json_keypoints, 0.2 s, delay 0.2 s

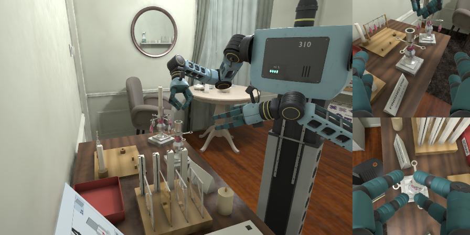R 277 -365 1048, 36 53 -77, 85 -52 4, 12, tips 19 -17 128, 19 11 126, -19 11 127, -19 -11 127. L 285 -132 1054, 8 -92 -37, -100 -9 0, 112, tips 19 66 131, 19 -66 131, -19 -66 131, -19 66 131. Base. Camera 926 262 1306, -66 -68 -32, -71 70 0
{"right": {"points": [234.0, -428.3, 1140.0, 263.6, -356.4, 1047.2, 290.6, -372.8, 1048.5], "thumb": [18.6, -17.2, 128.5], "index": [18.6, 10.7, 126.5], "middle": [-18.6, 11.3, 126.9], "ring": [-18.6, -11.1, 127.0]}, "left": {"points": [274.6, -21.1, 1098.4, 219.1, -138.0, 1054.0, 350.2, -126.1, 1053.8], "thumb": [18.6, 66.1, 131.1], "index": [18.6, -66.1, 131.0], "middle": [-18.6, -66.1, 131.0], "ring": [-18.6, 66.1, 131.0]}, "base": [0.0, 0.0, 0.000]}

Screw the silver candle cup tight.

{"right": {"points": [274.7, -402.4, 1155.4, 245.4, -357.4, 1044.6, 299.6, -344.6, 1049.5], "thumb": [18.6, -26.1, 131.3], "index": [18.6, 26.3, 131.0], "middle": [-18.6, 26.5, 130.8], "ring": [-18.6, -25.7, 131.1]}, "left": {"points": [275.2, -21.5, 1098.3, 219.6, -138.4, 1053.9, 350.7, -126.5, 1053.6], "index": [18.6, -66.2, 131.0], "middle": [-18.6, -66.2, 131.0]}}
